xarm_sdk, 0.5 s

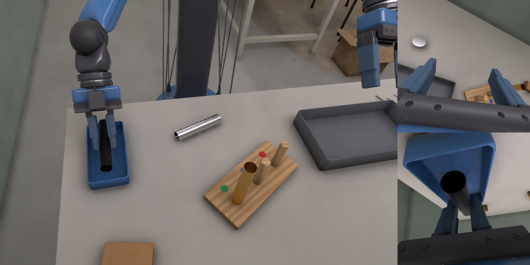R 586 -310 57, 67 7 -74, -11 99 0, 24. L 632 232 260, 77 3 -64, 21 -95 21, 94. Camera 992 -202 579, -62 15 -77, 13 99 9
right.set_servo_cartesian([586.1, -310.0, 57.1, -180.0, 42.2, -174.0])
right.set_gripper_position(218)
left.set_servo_cartesian([632.5, 232.3, 260.4, 161.7, -47.4, 26.2])
left.set_gripper_position(850)

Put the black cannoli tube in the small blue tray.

right.set_servo_cartesian([585.6, -309.8, 24.1, -180.1, 42.2, -173.5])
right.set_gripper_position(327)
left.set_servo_cartesian([632.6, 232.4, 260.3, 161.7, -47.4, 26.2])
